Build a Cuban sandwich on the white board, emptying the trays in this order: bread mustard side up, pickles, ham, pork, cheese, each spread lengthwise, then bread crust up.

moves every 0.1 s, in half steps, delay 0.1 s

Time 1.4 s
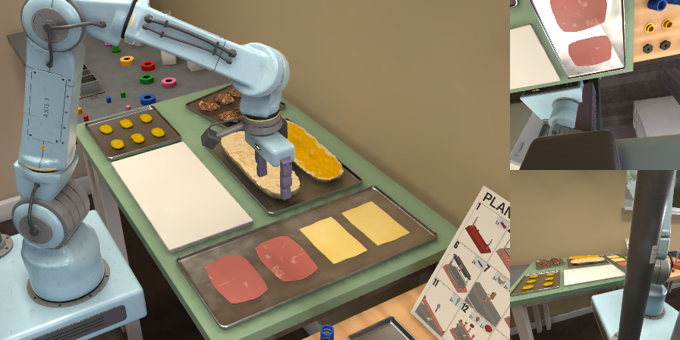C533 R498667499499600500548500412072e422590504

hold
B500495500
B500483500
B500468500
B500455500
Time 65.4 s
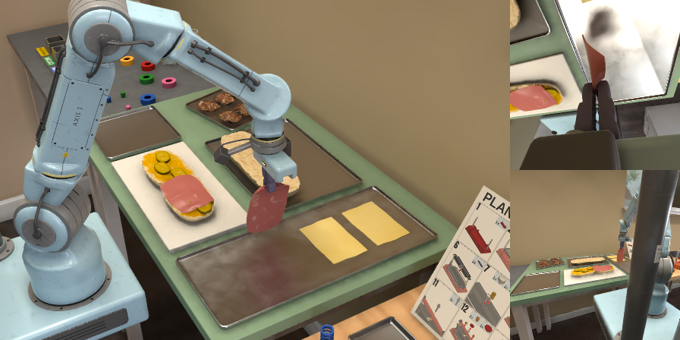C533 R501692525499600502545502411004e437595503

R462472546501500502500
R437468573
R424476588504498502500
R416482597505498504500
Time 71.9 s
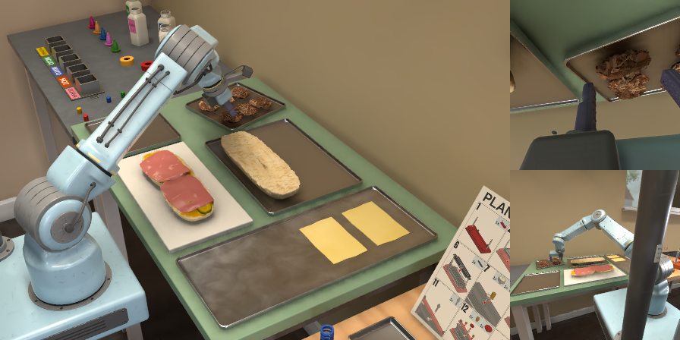C533 R479719654536591522448500585070e460637569

hold
R508512507505500494500
R514524512509500486500
R513536510506500488500e503520513
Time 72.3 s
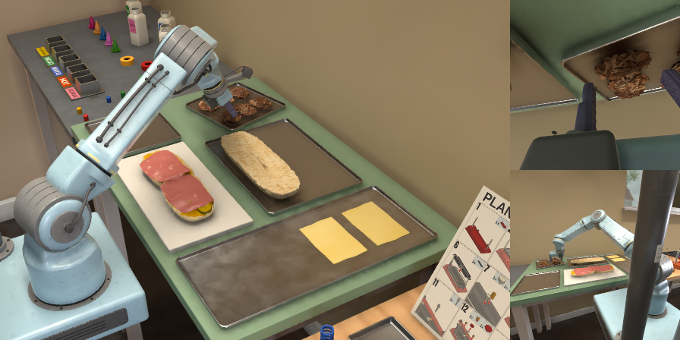C533 R480721655541588525448500585070e460638570

R506534505
R506524501
hold
hold
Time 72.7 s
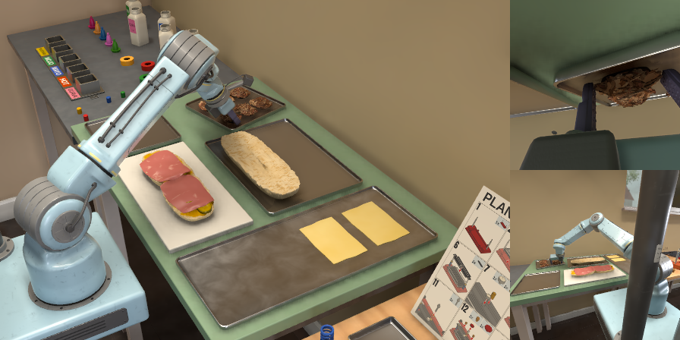C533 R481726656543587526448500585070e461641572

R500500500500500500465
hold
hold
hold
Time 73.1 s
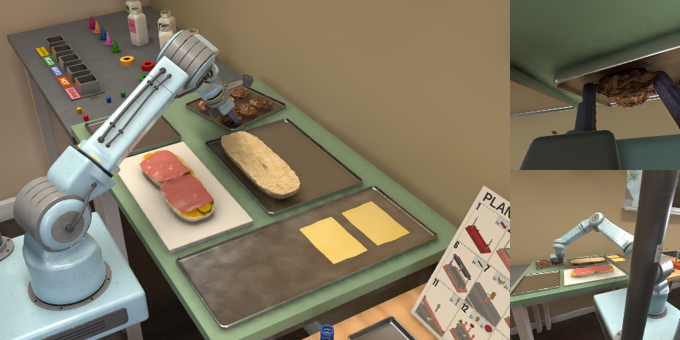C533 R481726656543587526448500585048e461641572

hold
hold
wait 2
R502482499
R500464493500504500500
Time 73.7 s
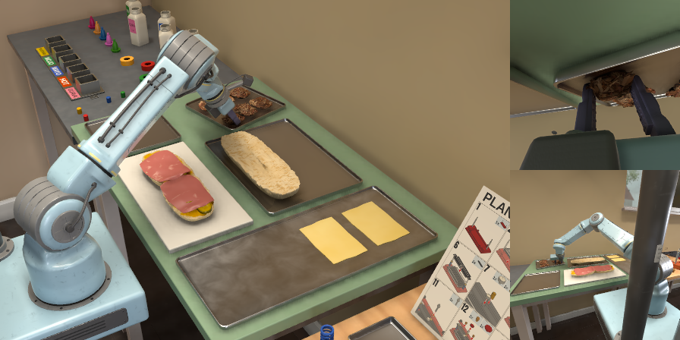C533 R481726656542587526448500585036e460640571

R491448469502516499500
R485444441500530500500
R479450410500544500500
R472462388500554500500e474432452
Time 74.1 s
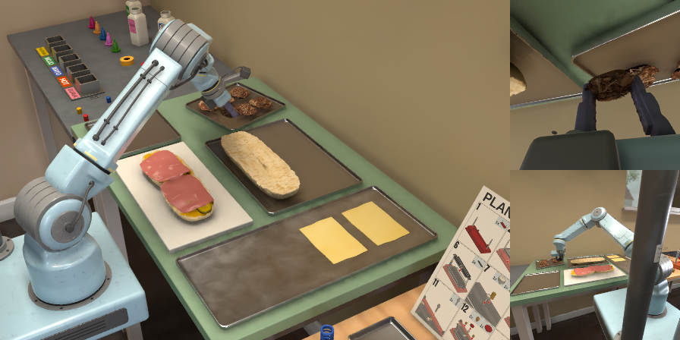C533 R479715647546587519462500592036e456628565

R469472377498558501500
R468478373498560501500
R467484371498562501500
R468488373500560500500
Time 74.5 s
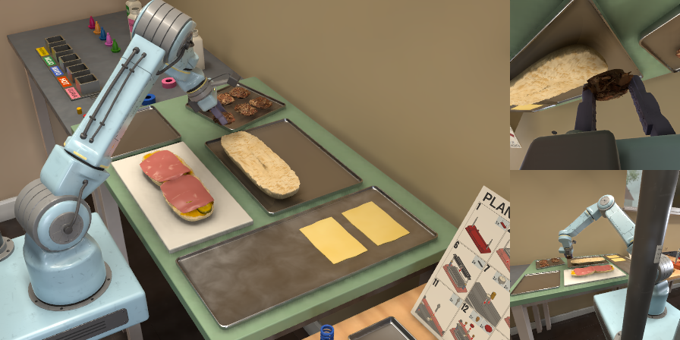C533 R473709621550587499503500600036e450615554

R470492372498560501500e481458452
R469494370498562501500e485464451
R468498373498560501500e484466449
R467500371498560501500e481468449
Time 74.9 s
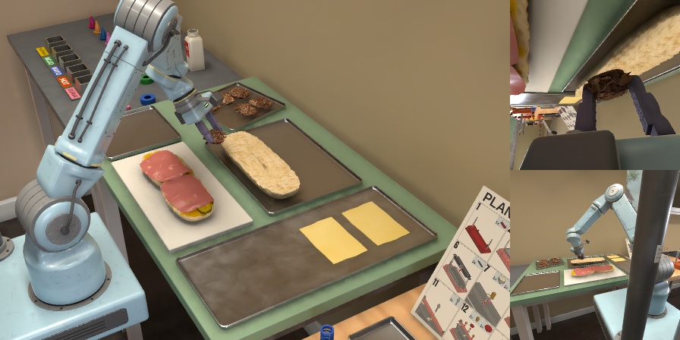C533 R467707593544587477546499589036e446606543

R467502371498560501500e483470448
R468504373498560501500
R470510375500560500500
R469514377500556500500
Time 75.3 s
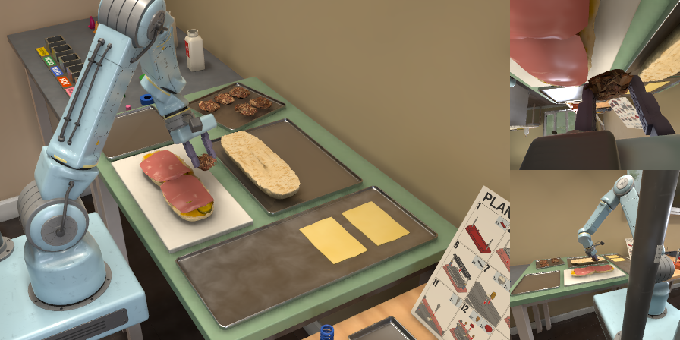C533 R460708566530587461579500561036e442600532

R475520398498538501500
R481526429498520501500
R491532462
R496530488500502500527
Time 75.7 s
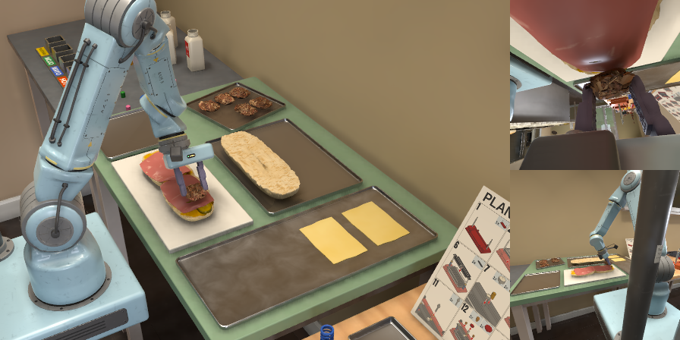C533 R456712546520587454592500539036e442599527

R493520498
R490506497
R488500494
R489500496
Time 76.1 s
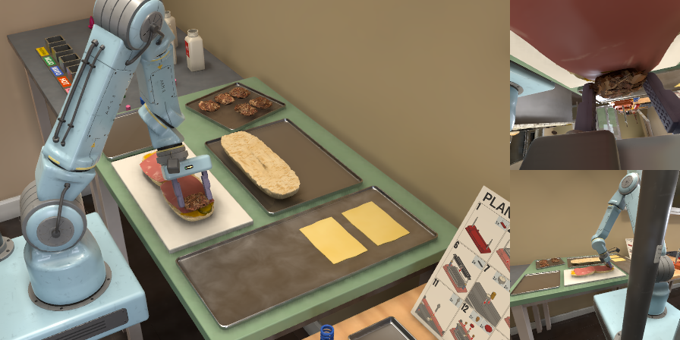C533 R454716545520587454592500539063e443600529

R492500496
hold
hold
hold
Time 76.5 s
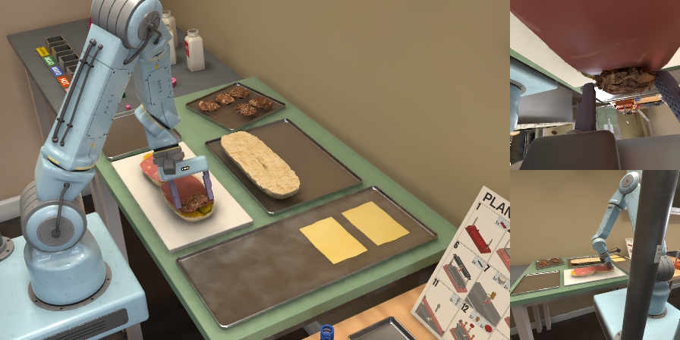C533 R453716544520587454592500539063e443600529

R500482503
R501466512500498500507
R503464540503486500500
R508470577505474504500e493498508
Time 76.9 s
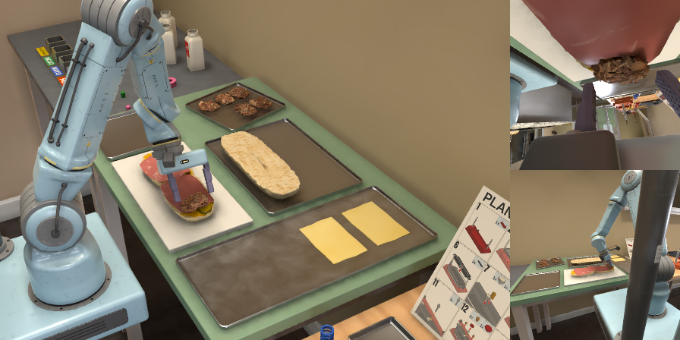C533 R453710548522587456590500543070e438597527

R511478607506462505500e513510523
R513486623508452507500e521518537
R512490631508448507500e524524545
R512494631508448507500e528530547
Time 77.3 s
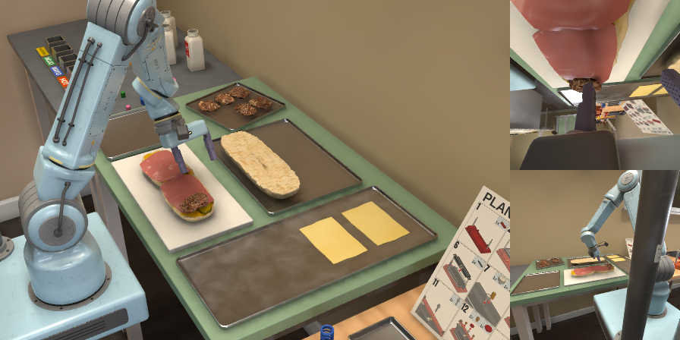C533 R456706574530590469571501570070e442600534

R513498629508450507500e531534547
R512498631507448510500
R514500633507448510500
R514504630506450508500
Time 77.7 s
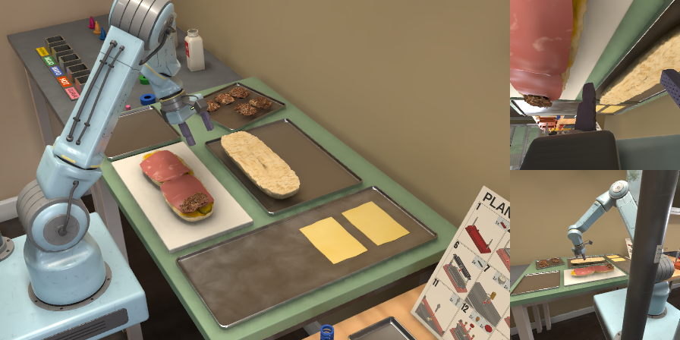C533 R458706602532593485540501592070e448608545

R515506632504448509500
R514506630503448510500
R516508629503448510500e529566564
R514512630502448509500e527574568
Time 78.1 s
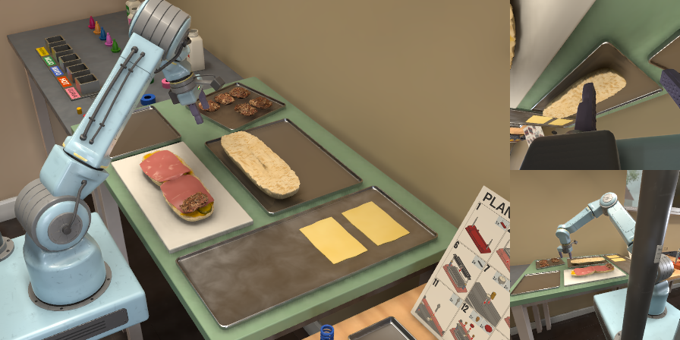C533 R460707630528596499503500600070e453621559

R514516630500450510500
R514520627500450510500
R514524617499452508500
R513528606499456508500
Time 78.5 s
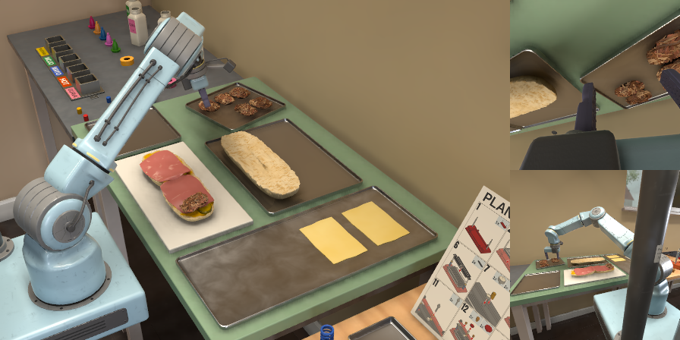C533 R463711657520598507467501594070e454638575

R510532588499464506500
R509540568498474504500
R506534541500484503500
R503518518
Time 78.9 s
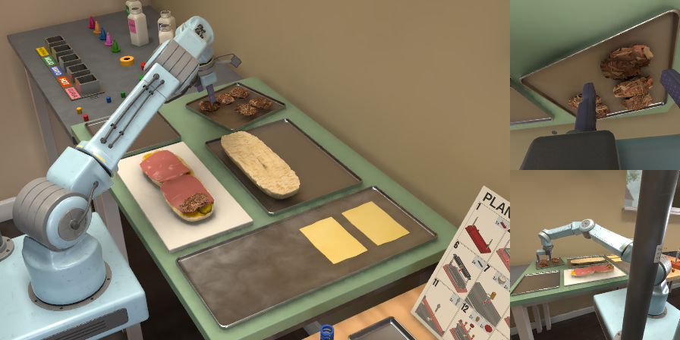C533 R464718672514599509448500586070e450654587

hold
hold
hold
R504518502
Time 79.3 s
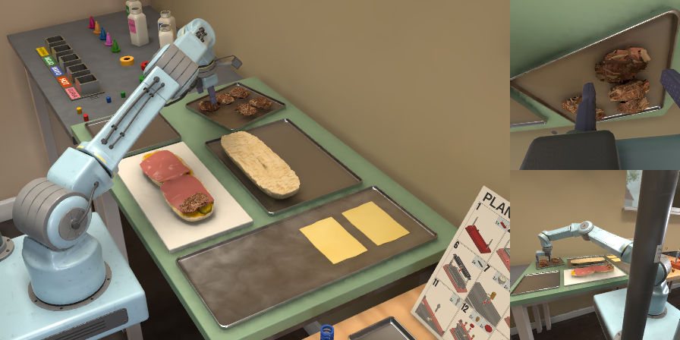C533 R464719672514599509448500585070e450655588

R506534505
R506540505
R503530500
R500518500
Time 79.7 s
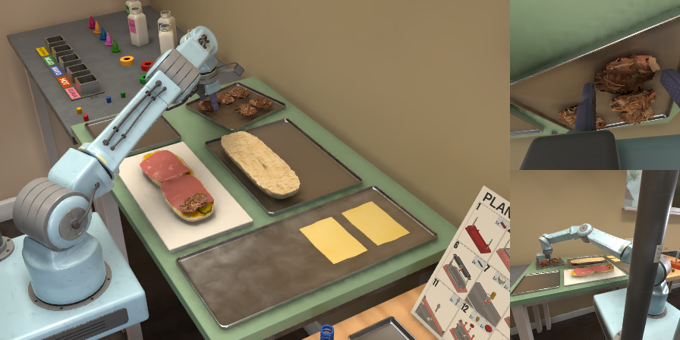C533 R465726673514599509448500585070e450659589

hold
hold
R500500500500500500465
R500500500
